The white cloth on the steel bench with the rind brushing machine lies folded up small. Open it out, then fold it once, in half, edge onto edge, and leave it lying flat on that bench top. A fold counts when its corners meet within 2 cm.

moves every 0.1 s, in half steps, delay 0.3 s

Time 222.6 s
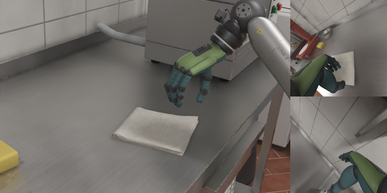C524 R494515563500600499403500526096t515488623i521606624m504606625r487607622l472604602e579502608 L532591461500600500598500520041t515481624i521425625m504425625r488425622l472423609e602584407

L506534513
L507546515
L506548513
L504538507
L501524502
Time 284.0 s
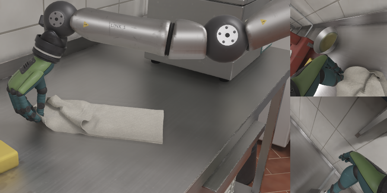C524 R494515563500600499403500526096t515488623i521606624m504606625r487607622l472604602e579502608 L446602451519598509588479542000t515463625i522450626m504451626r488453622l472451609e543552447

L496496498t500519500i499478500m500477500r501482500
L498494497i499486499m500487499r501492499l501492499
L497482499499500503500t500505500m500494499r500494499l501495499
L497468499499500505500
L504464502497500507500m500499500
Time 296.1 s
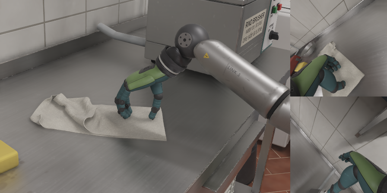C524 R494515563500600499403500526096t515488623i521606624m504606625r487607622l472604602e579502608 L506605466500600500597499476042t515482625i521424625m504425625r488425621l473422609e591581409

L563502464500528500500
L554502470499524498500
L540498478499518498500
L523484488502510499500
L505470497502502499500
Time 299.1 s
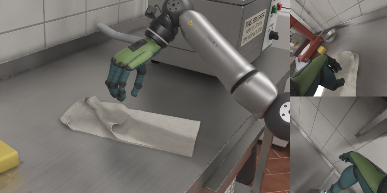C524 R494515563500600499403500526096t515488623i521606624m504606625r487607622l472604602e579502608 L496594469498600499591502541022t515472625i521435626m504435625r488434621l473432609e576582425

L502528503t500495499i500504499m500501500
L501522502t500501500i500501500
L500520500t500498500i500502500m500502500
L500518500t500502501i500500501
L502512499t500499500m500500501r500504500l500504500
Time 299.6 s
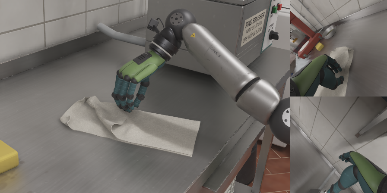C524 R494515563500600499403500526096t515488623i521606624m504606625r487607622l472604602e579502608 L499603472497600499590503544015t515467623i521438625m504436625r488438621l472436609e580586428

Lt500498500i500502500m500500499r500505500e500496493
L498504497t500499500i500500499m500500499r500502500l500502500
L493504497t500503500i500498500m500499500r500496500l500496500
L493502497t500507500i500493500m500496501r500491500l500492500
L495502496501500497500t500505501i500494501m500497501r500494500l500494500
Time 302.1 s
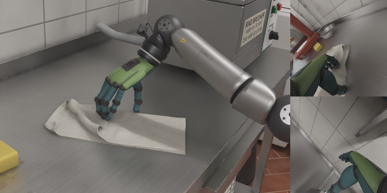C524 R494515563500600499403500526096t515488623i521606624m504606625r487607622l472604602e579502608 L493605469499600499590502544072t515496625i521410625m504407625r487411622l472409609e578584427

L493502497t500505500i500493500m500494501r500495500l500493497
L493502497t500504500r500496500
L493502497t500505500i500494499m500494500r500495500l500495498
L494504494t500505500i500495499m500495500r500496500l499495498
L494502494t500505500m500494500r500495500l499495497
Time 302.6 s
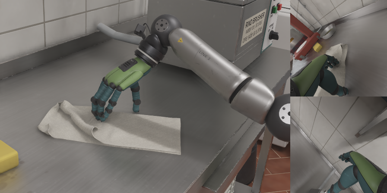C524 R494515563500600499403500526096t515488623i521606624m504606625r487607622l472604602e579502608 L491605468499600500590501544087t515502625i521401625m503400625r487404622l473405607e577584427

L495502496501500497500t500503499i500499500r500496500l500497498
L493502497t500503499i500499500m501496500r500496500l500496498
L493502497r500497500
Ll499496498
Li500501500m500501500
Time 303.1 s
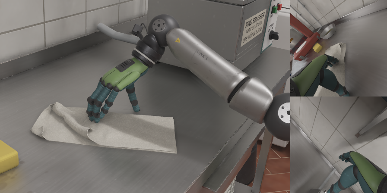C524 R494515563500600499403500526096t515488623i521606624m504606625r487607622l472604602e579502608 L490605467499600500590501544096t515510624i521395624m504392625r487396622l473401605e576583427

L493498497502500496500
L487494494505500492500m500502500
L477494488503500493500m500502500
L467498485i500496499m500502500
L463498481
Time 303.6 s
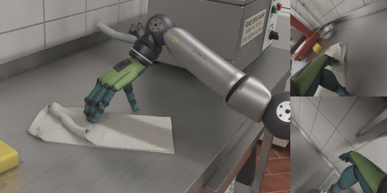C524 R494515563500600499403500526096t515488623i521606624m504606625r487607622l472604602e579502608 L488605466501600501590499544096t515511623i521398625m504392625r487394622l472396603e575583427

L464494482t500495501i500500499m500503500r500502500l500502501
L471480487499502503500t500489501i500507500m500509500r500508500l500506503
L479464489498504504500t500487501i500510500m500513500r500512500l500508504
L481452488499506505500i500508499m500513500r500511500
L477448486499506505500i500509499m500513500r500511500l501506503
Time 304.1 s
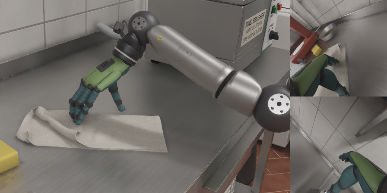C524 R494515563500600500403500526096t515488623i521606624m504606625r487607622l472604602e579502608 L480603462503600502590496544096t515509624i521399626m504396625r487396622l472398603e570580429

L479456485498504504500i500512500m500512500r500512500l501508503
L482464485498504504500t500498498i500513500m500512500r500512500l500510502
L490482492t500492499i500511500m500506500r500511500l500512501
L498494497t500490500i500505500m500505500r500505500l500508499
Lt500489500i500503500m500504500r500504500l500505498
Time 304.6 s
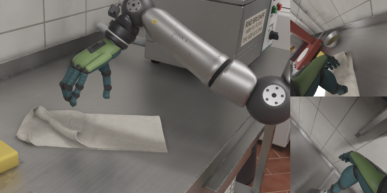C524 R494515563500600499403500526096t515488623i521606624m504606625r487607622l472604602e579502608 L474592459499600500592501540065t515496625i521416625m504417625r487415622l473411609e566575427

Lt500498500i500502500m500502500
Lt501495500i500505500m500503500
L503500501t500497500i501500500m500501500
L519502493500504500500t500496500i500501500
L539508483500508500500i500498500e532506460
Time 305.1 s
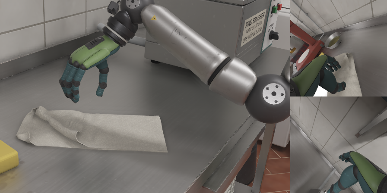C524 R494515563500600499403500526096t515488623i521606624m504606625r487607622l472604602e579502608 L473590458498600499592502539046t515485624i521425625m504424625r487424622l473422609e565574427

L563520473500514500500
L584530468502520499500
L585540470501520497500
L571544474501518497500
L545542485502512499500
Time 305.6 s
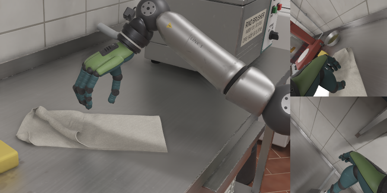C524 R494515563500600499403500526096t515488623i521606624m504606625r487607622l472604602e579502608 L484593454498600499595502532041t515481624i521425625m504425625r487424622l473422609e572576419

L521534492500508500500
L503528498
L503524501499502498500
L518512506500510500500
L533502513500520500500
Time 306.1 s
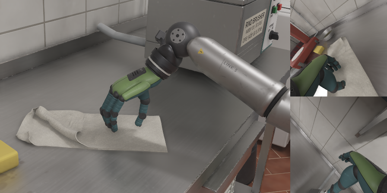C524 R494515563500600499403500526096t515488623i521606624m504606625r487607622l472604602e579502608 L497603450499600500598501519041t515481624i521425625m504425625r487424622l473422609e589578406

L547502516500528500500t500501500
L555502518500532500500t500502500
L557502517500534500500
L555502518502534499500
L550502517502530499500
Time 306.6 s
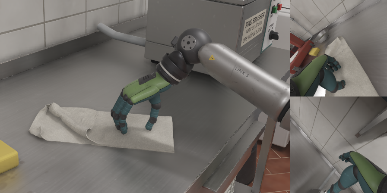C524 R494515563500600499403500526096t515488623i521606624m504606625r487607622l472604602e579502608 L505605452499600500600501503040t515480624i521425625m504425625r487424622l473422609e594577402

L538500512500524500500t500502500
L520492506
L508484502
L500480500t501500500
L497478502t500497500i500502500m500502500r500503500l500504500
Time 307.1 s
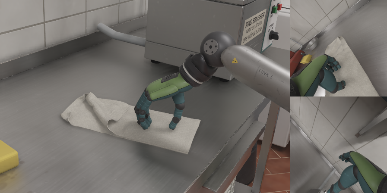C524 R494515563500600499403500526096t515488623i521606624m504606625r487607622l472604602e579502608 L517605456499600500597501477042t515482624i521425625m504425625r487424622l473422609e602571393

L488472512500492500500t500492500i500508500m500508500r500509500l500509500
L477466521500480500500t500488500i500512500m500511500r500512500l500512500
L468466529502472499500t500492500i500507500m499507500r500505500l500505500
L461470535502468499500i500502500m500501500r500504500l500505500
L457482538500468500500t500501500i500502500m500501500l500502500
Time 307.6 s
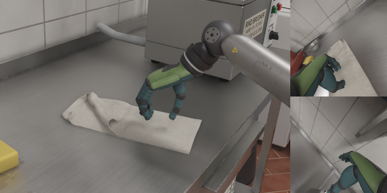C524 R494515563500600500403500526096t515488623i521606624m504606625r487607622l472604602e579502608 L516599458499600500598501481032t515477624i521430625m504430625r487430622l473428609e600570393

L454490540498466501500t500501500i500501500m500500501l500502500
L454496540498466501500t500496499i500503499m500502500
L452498541500468500500t500498500i500501500m500502500
L457498533500474500500m500501499
L468498524500482500500t500495499i500503499m500502499
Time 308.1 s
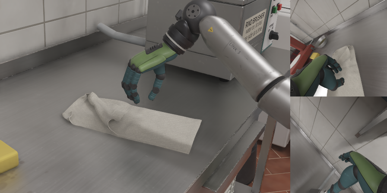C524 R494515563500600500403500526096t515488623i521606624m504606625r487607622l472604602e579502608 L505593467499600500599501512022t515472624i521437625m504435626r487436622l473435609e585578410

L482500513500490500500t500501500i501500500m500501500
Lt500497499i500501500m500501500
Lt501494499i500503500m500502500
Lt500501500i500499500m500499500
Lt500498500i500501500m500501500
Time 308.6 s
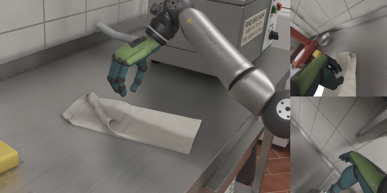C524 R494515563500600500403500526096t515488623i521606624m504606625r487607622l472604602e579502608 L496593474499600500595501530016t515469624i521439625m504438625r487437622l473435609e574581425

Lt499504501i500498500m500499500
L503510501500496500500
L507526503498488501500
L508538505498482501500e509512511
L505540504500482500500
L503534501500486500500
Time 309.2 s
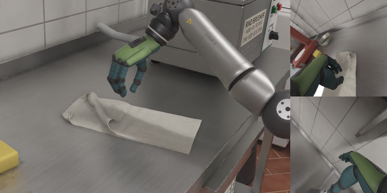C524 R494515563500600499403500526096t515488623i521606624m504606625r487607622l472604602e579502608 L496594474499600500595501531015t515468624i521439625m504438625r487437622l473435609e575581425

L501528502
L501520502
L500518500
L500516500
hold
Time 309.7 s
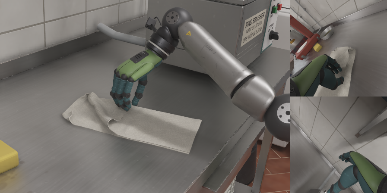C524 R494515563500600499403500526096t515488623i521606624m504606625r487607622l472604602e579502608 L497603474499600499590501543016t515469624i521438625m504438625r487437622l473435609e577584428

L500504500t500503501i500496501m500497501r500498500l500498500
L497504499i500495501m500496501
L496504498t500506500i500491501m500492501r500495500l500495500
L495504496t501506500i500491501
L493504497t501508500i500490501m500492501r500496500l500496500
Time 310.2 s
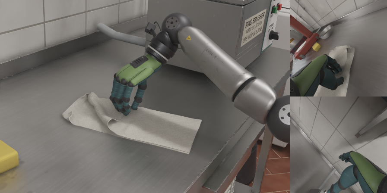C524 R494515563500600499403500526096t515488623i521606624m504606625r487607622l472604602e579502608 L497605474498600499590502543017t515470624i521438625m504437625r487436622l472434609e578585428

L493504497500500500500t501508500i500491500m500493500r500497500l500497500
L493504497t500509500i500490500m500492500r500495500l500495500
L495504496t500508500i500491500m500493500
L495504496t500509500i500491500m499491500r500495500l500494500
L495504496t500508500l500496500
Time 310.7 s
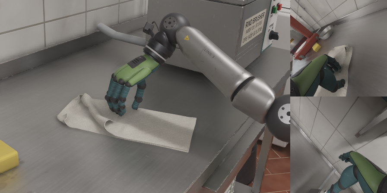C524 R494515563500600499403500526096t515488623i521606624m504606625r487607622l472604602e579502608 L496605474498600499590502543035t516478624i521428625m504428625r487430622l472428609e578585428

L493504497t499510500i500493500m500492501r500495500l500495500
L493504497m500495501
L496504498t499510500i500494500m500493501r500495500l500496500
L496504498l500496500
L496504498t500505500i500498500
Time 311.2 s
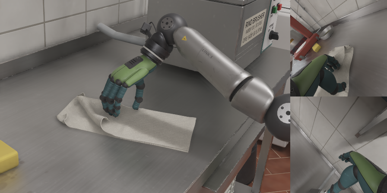C524 R494515563500600499403500526096t515488623i521606624m504606625r487607622l472604602e579502608 L494605473498600499590502543055t515487624i521417625m504418625r487422622l472420609e577584428

L496504498500500500500t500495500i500502500m500499500r500502500l500502500
L499504498t501488500i500506500m500502500
Lt501484499i500508500m500504500
Li500507500l500501500
Li500505500m500504500r500503500l500503500
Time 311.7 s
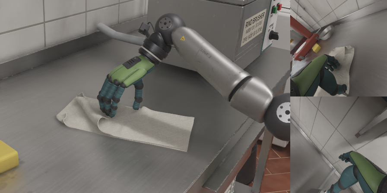C524 R494515563500600499403500526096t515488623i521606624m504606625r487607622l472604602e579502608 L493605472498600499590502543060t515490624i521414625m504416625r487420622l472418609e577584428

Lt500498500i500504500m500504500r500505500l500505500
Lt500501501r500505499l500505500
Lm500503500r500504499l500504500
Lr500503500l500503500
Lt500502500
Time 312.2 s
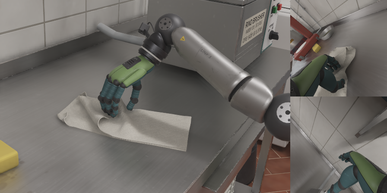C524 R494515563500600499403500526096t515488623i521606624m504606625r487607622l472604602e579502608 L493605472498600499590502543040t516477623i521422625m504422625r487424622l472423609e577584428

Lm500501500r500502500l500502500
L500504500t500503500r501500500l501500500
L499504498t499507501i500497501m500497501r500495500l500495501
L496504498t499508501m500495501r500491500l500491500
L495504496t500514500i500490500m500489500r500487500l500486500
L495506496t500506500i500497499m500496500r500495500l500495499
L496506498t500510500i500493499m501492500r500493500l500494499
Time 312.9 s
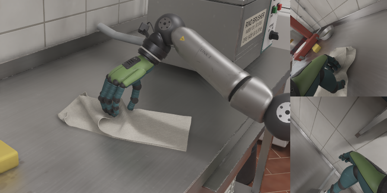C524 R494515563500600499403500526096t515488623i521606624m504606625r487607622l472604602e579502608 L493605472498600499590502543043t515481624i521422626m504423625r488425622l472423610e577584428

L496504498t500506500i500497500m501496500r500497500l500499500
L493504497t500511500i500491500m500489500r500492500l501496500
L493504497t501507499i500498500m500494500r500497500l500498500
L496504498t501512499i500493500m500489500r500493500l500494498
L496504498t501509499i500497500m500493500r500496500
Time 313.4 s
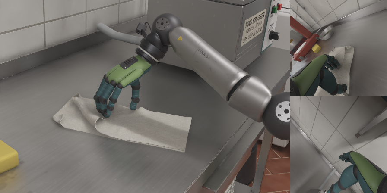C524 R494515563500600499403500526096t515488623i521606624m504606625r487607622l472604602e579502608 L491605471498600499590502543063t515492624i521413625m504414625r488414622l472412609e576583428

L493504497t501512499i500492500m500488500r500493500l500493497
L493504497t500506500i500495500m500492501r500496500l500496498
L495502496i500492500m500490500r500494500l500495498
L495502496t499499501i500494500m500493500r500495500l500495498
L493504497t500501501i500494499m500493500r500495500l499494497
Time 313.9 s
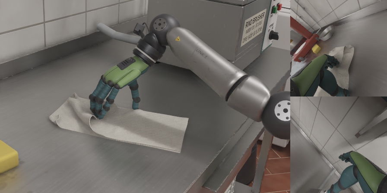C524 R494515563500600499403500526096t515488623i521606624m504606625r487607622l472604602e579502608 L490606471498600499590502543090t516507623i521403625m504401625r487404622l472404607e575583428

L493502497t500503500i500495498m500494500r500494500l499495497
L495502496
L495502496i500499500l500498499
Li500502501m500501500l501500500
L500494500m499502500l501500500
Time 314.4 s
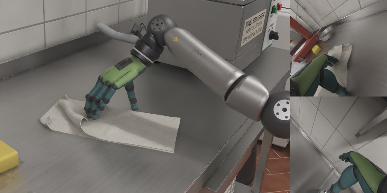C524 R494515563500600499403500526096t515488623i521606624m504606625r487607622l472604602e579502608 L488606470498600499590502543096t515510624i521393624m504390625r487395622l472398603e575583428

L500484500i500502501m499503501
L500474500500500500500m500504501l500499500
L500470500
L495472499t500491501i500505501m501507500r500505500l500503502
L486474492500502500500t500485501i500510501m500512500r500510500l500507504
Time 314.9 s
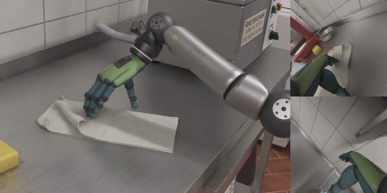C524 R494515563500600499403500526096t515488623i521606624m504606625r487607622l472604602e579502608 L488604470498600499590502543096t515511623i521395624m503391625r487394622l472396603e574582428

L479476489500504500500t500486501i500513501m500511500r500511500l500510505
L474472488500504500500t500489500i500511500m500512500r500511500l500509504
L475472489t500489500i500510500m500512500r500511500l500510503
L477474488500502500500t500488500i500510500m500512500r500511500l500511501
L483482491t500490500i500510500m500512500r500511500l500512500e485484495
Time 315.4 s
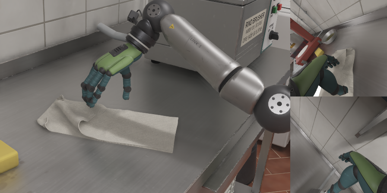C524 R494515563500600499403500526096t515488623i521606624m504606625r487607622l472604602e579502608 L485596468498600499591502541075t515496625i521408626m504405625r487405622l472405607e571580428

L493492497500502500500t500497500i500509500m500505500r500510500l500504500
Lt500498500i500505500m500505500r500505500l500504500
Lt500500499i500501500m500501500r500503500
Lt500494499i500503499m500503499
L492506495500498500500t499500500i500502500m500501500
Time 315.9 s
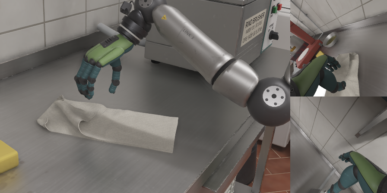C524 R494515563500600499403500526096t515488623i521606624m504606625r487607622l472604602e579502608 L480591466498600499592502540047t515484625i521423626m504421626r487422622l472420609e567576427

L477516488500496500500t500497500i500503500m500502500
L467530485500494500500t500501500i500499500
L465546484499492503500i500499500
L474548488499492503500
L487538494
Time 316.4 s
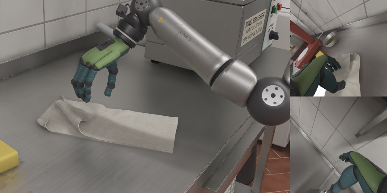C524 R494515563500600499403500526096t515488623i521606624m504606625r487607622l472604602e579502608 L477594465498600499591502541040t515481624i521426626m504424625r487424622l472422609e566576428

L496524498498498501500
L500518500
L500512500
L500506500
hold
